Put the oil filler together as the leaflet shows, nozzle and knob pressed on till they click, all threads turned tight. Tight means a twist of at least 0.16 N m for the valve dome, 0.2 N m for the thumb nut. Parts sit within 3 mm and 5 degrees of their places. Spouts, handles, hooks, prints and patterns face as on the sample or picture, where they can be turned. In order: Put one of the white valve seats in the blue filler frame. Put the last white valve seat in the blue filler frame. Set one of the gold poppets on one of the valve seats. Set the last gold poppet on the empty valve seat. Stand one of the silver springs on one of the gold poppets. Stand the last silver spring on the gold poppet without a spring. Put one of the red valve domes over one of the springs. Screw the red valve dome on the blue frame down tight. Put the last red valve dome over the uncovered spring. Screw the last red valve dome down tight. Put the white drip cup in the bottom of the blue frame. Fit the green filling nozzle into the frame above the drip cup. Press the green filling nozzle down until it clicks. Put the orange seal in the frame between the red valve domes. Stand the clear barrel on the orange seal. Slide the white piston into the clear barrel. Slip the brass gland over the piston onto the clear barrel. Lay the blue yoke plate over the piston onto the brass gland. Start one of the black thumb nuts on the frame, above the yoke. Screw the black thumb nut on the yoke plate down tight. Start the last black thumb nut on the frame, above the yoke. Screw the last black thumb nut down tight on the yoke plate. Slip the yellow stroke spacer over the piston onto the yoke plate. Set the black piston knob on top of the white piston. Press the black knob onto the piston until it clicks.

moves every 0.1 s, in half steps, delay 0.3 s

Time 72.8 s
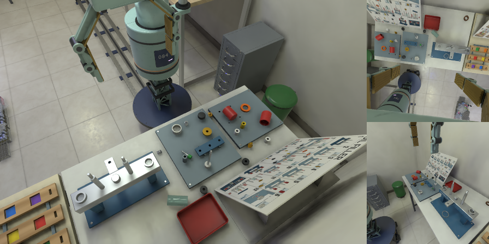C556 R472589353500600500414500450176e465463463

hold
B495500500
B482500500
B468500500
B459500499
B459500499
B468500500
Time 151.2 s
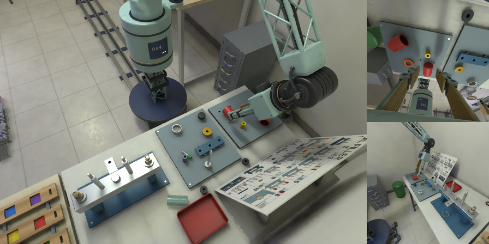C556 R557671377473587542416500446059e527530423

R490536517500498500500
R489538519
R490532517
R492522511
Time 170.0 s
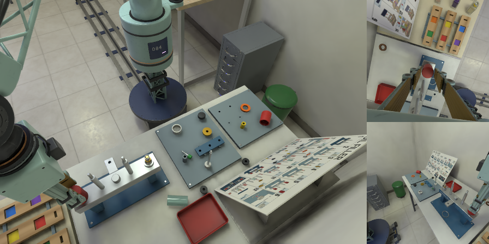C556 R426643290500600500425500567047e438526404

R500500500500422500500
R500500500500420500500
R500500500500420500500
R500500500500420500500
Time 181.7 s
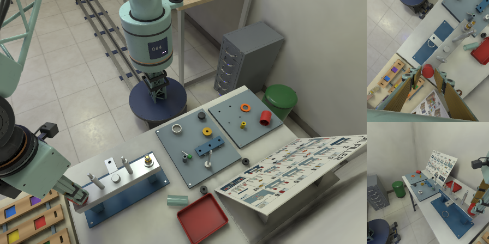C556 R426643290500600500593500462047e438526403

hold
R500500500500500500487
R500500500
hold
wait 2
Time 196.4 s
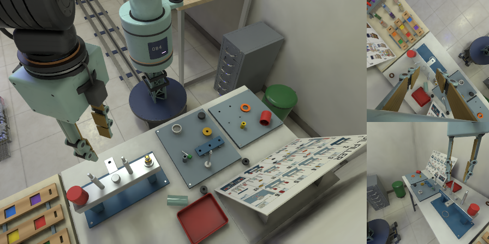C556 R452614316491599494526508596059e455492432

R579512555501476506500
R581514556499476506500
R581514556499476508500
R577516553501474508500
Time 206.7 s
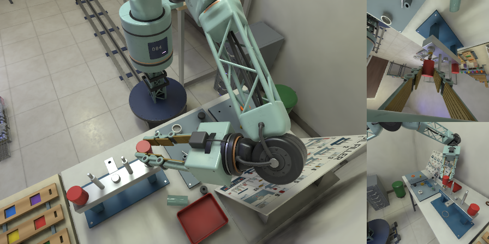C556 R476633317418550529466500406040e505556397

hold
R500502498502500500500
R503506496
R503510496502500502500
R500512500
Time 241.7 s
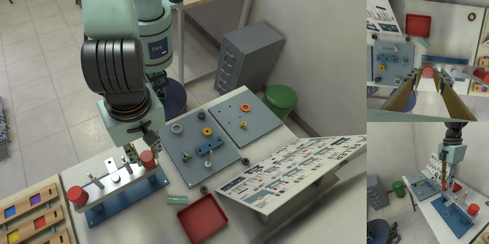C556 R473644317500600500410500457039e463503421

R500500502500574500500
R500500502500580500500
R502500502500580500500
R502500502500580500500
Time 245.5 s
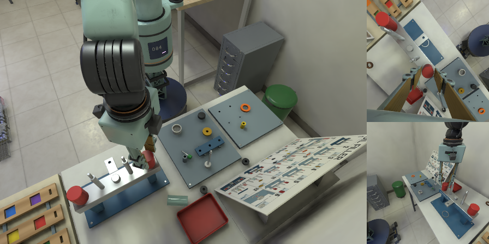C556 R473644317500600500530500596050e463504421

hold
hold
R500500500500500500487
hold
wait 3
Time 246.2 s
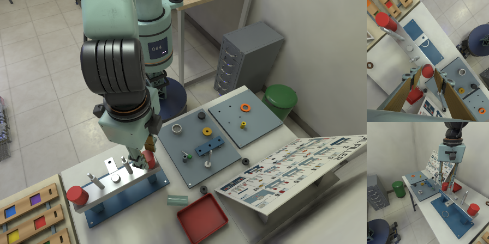C556 R473644317500600500530500595044e463504421

hold
R500500500500518500491
R500500500500548500500
R500500500500572500500
R500500500500578500500
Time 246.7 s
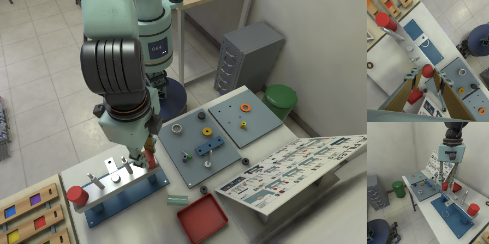C556 R473644317500600500531500595040e463504421

R500500500500560500500
R500500500500534500500
hold
hold
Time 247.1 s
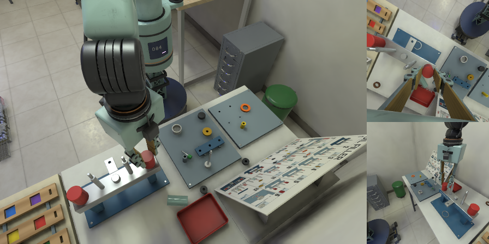C556 R473644317500600500571500570041e463504421

R500500500500502500510
R500500500500502500507
hold
hold
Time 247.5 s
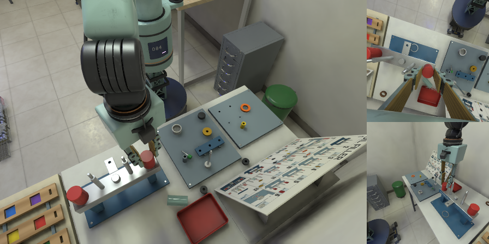C556 R473644317500600500577500564040e463504421

hold
hold
R500494500
R500488500
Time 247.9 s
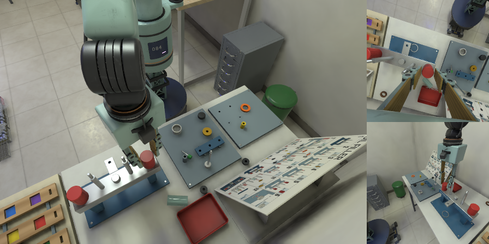C556 R473644317500600500577500563047e463504421

R500476500
R500466500500498500500
R503462508500492500500
R508466517500486500500
R514478528500482500500
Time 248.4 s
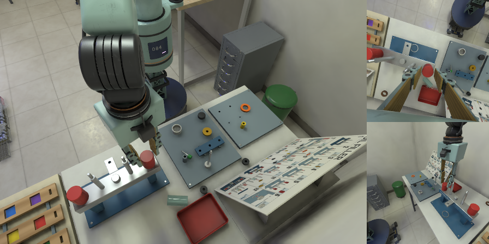C556 R473640317500600500577500563047e463502423

R517492539500478500500
R520508545502472500500
R522512547502468500500
R520518545502466500500
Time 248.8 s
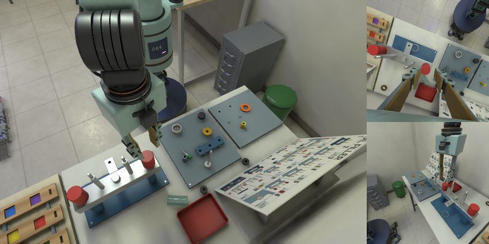C556 R475634321500600499571501570047e463497427

R516518543502464500500
R517520539502464500500
R517520537502466500500
R515520534502466500500
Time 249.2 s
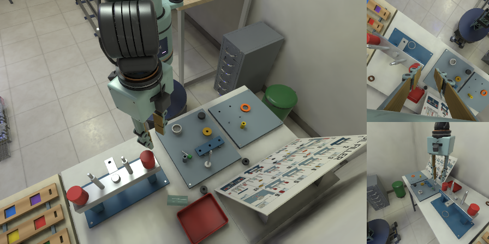C556 R479637332500600499549501587047e466492434

R514520532502464498500
R514522532502464498500
R514522532502466500500
R514522532500466500500
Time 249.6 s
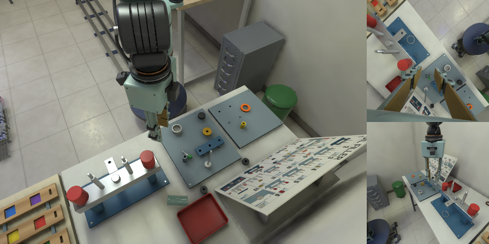C556 R483642340499600499523501597047e468490436

R514522530500466500500
R514524530502464500500
R514524530502464500500
R512526530502466498500
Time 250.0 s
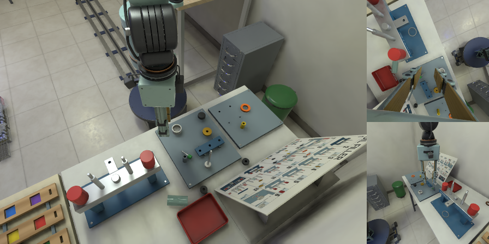C556 R486646347500600499500501600047e470488438

R512526532502466498500
R514530530500464500500
R516530530500464500500
R516534532502466500500
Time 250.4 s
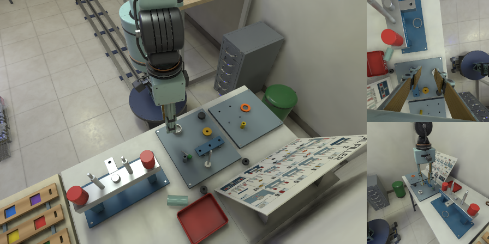C556 R489653354500600500469500595047e472488439

R514536532502466500500
R512538530500468500500
R510540528500472498500
R511542524500476498500
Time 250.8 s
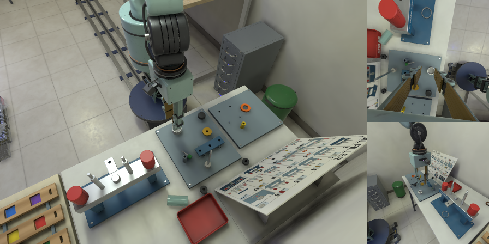C556 R492660361499600500444500583047e475489439

R508542517502480500500
R505536509500486500500
R501534504500492500500
R499524504
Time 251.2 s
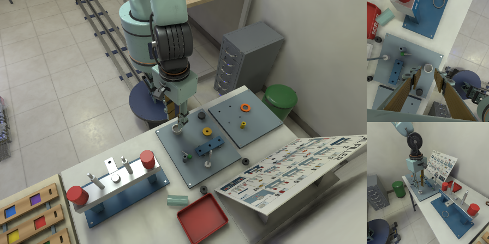C556 R494668366500600500429500571047e477490437

R500514500
R500506500
hold
hold
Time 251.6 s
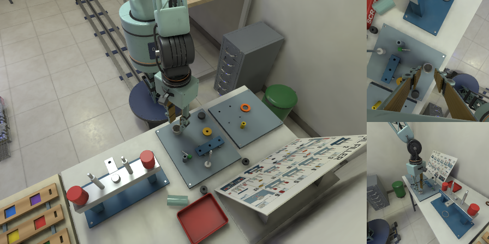C556 R495676368499600500424500566047e479494433

hold
R500500498500500500511
hold
hold
hold
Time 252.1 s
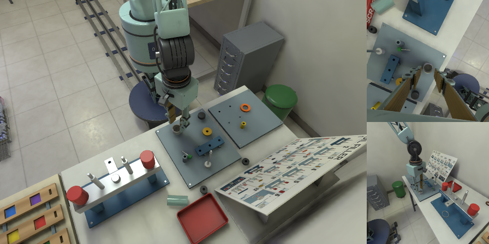C556 R495676368500600500425500566047e479494433

R500504502
R500512502500498498500
R500520500
R500528498
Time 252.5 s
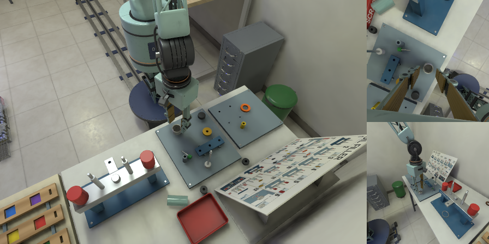C556 R495676368500600500425500566058e479495433

R500528500
R500520500
R500510500
hold
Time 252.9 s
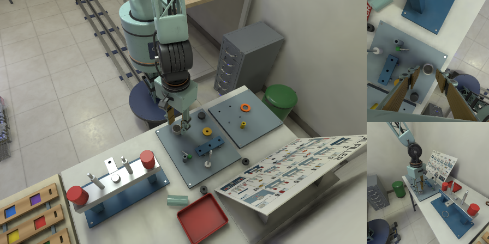C556 R495680368500600500424500565058e479497430

hold
hold
R500500500500500500475
hold
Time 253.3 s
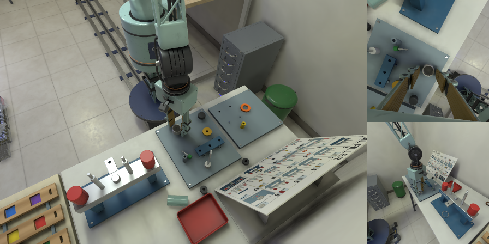C556 R495683368500600500424500565058e479499428

hold
hold
hold
hold
R500496500500500500493
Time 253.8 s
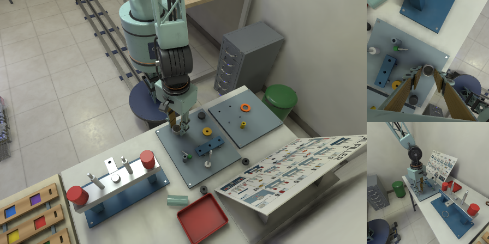C556 R495683368500600500424500565039e479499429

R500490500
R498478500500498500500
R494464499500496500504
R481454493500490500500
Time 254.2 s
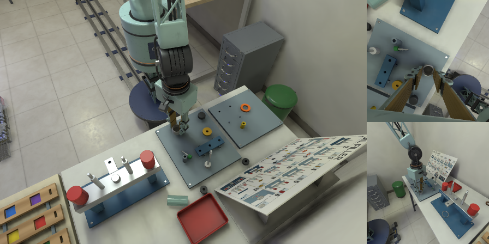C556 R495682368500600500424500565039e479498429

R462450485502484500500
R444456480502478500500
R431460474502474500500
R425468471500470502500
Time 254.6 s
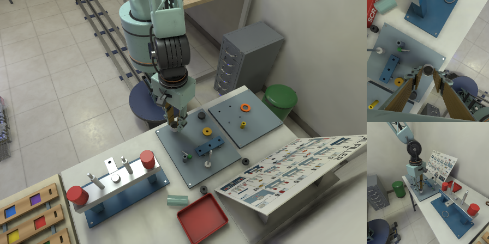C556 R492674367500600499420501560039e477494433

R425476469500468502500
R429482470500466502500
R432486468500464502500
R434490469499466504500
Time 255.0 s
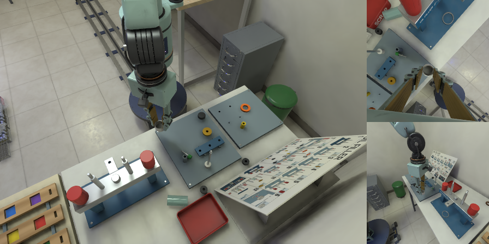C556 R477666361501600501409501542039e467491435

R436494467497466504500
R436498467498466502500
R436502465498464502500
R439506461498464502500
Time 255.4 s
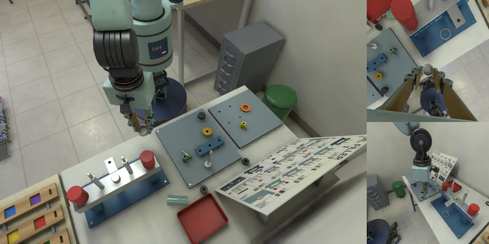C556 R460663353501600501401501513039e456492433

R439510457498466502500
R444518452498466502500
R449526446498466502500
R460534442497468504500
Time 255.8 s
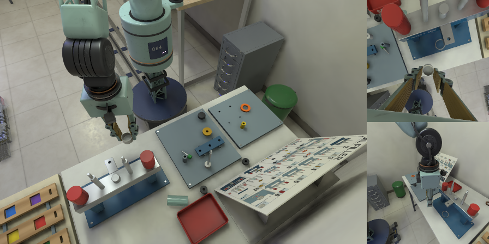C556 R448663346501600501401501488039e450495429

R472544440497472504500
R490546442498476502500
R505544446496482501500
R516536456494486501500
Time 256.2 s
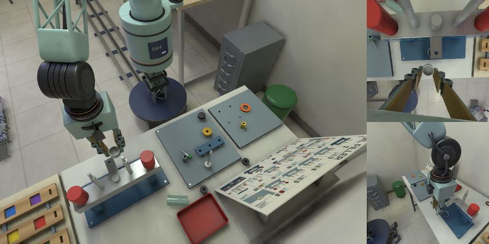C556 R437671332500600502408501461039e443507417

R519528464496490501500
R516520474
R513512482496498499500
R507506491
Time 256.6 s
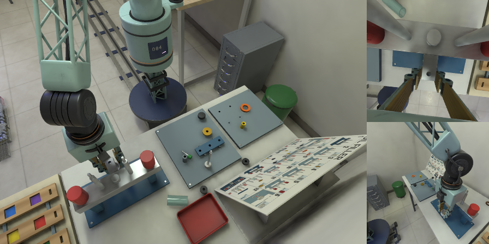C556 R439679322500600501413500450039e444517409

hold
hold
hold
hold
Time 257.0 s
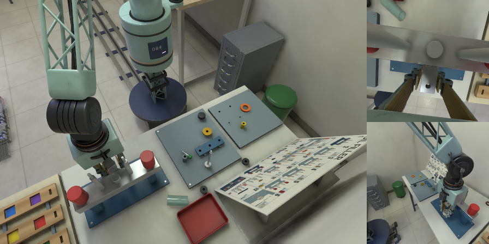C556 R440681319500600500414500449039e445518408

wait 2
R502504500502500500500
R502508500
R500512500
R500512500
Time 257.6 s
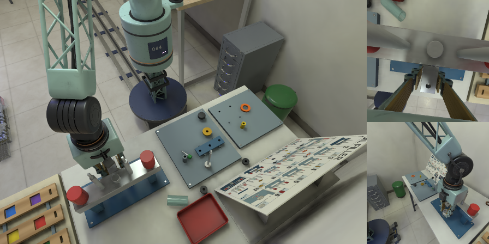C556 R441681319500600500414500450039e445519408

R500510500
R500510500
R500508500
hold
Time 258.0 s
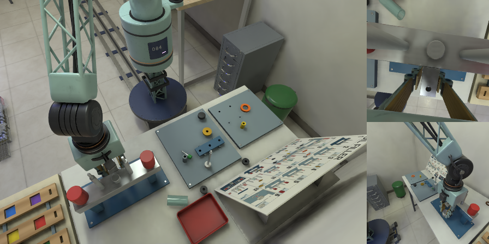C556 R441683319500600501414500450039e445520407

hold
R500502500500500500511
hold
hold
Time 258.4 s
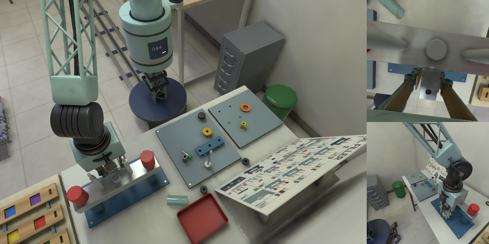C556 R441685319500600501414500450039e445521406

hold
hold
hold
R500494500
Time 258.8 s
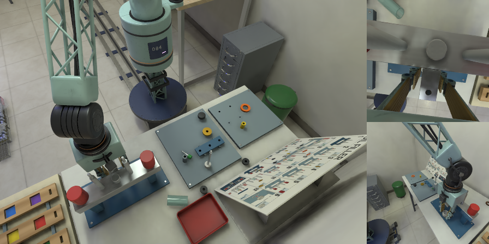C556 R441685319500600501414500450050e445521406

R500488500
R500476500
R499468504
R496462518500498500500
R491460535
R497460554500496500500
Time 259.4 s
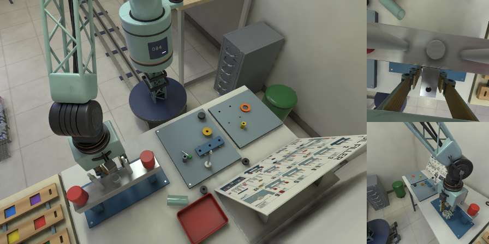C556 R441682319500600501414500450050e445519407

R508460570500492500500
R528464577502490500500
R544468577504488501500
R561474569504486501500
